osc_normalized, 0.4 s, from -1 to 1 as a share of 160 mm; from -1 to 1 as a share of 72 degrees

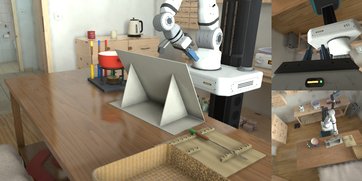R 280 112 238, -70 15 -70, -21 -98 1, 30. Base. Camera 1126 914 449, -53 -79 -31, -83 55 1

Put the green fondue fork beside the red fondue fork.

[0.140, 0.561, -0.112, -0.008, -0.101, 0.311, 0.46, 0.000, 0.000, 0.000]
